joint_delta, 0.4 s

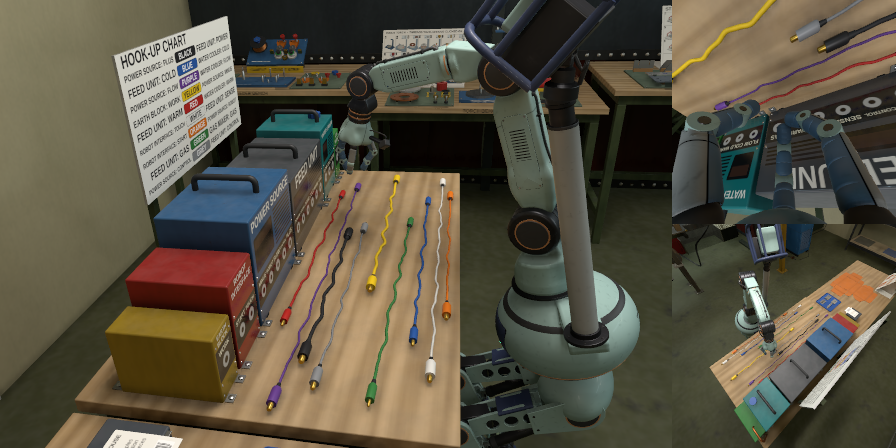R joints 21 -3 96 0 60 -53, 449 -168 166, 21 -16 -97, 83 56 9, 23, tips 0 -39 147, 8 5 147, -8 5 147. Torso joints 82. Base. Camera 200 1225 719, 19 -87 -46, -98 -18 -5

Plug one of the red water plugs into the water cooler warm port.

R530582464432428669499t500500500i500500500m500500500 B500500500
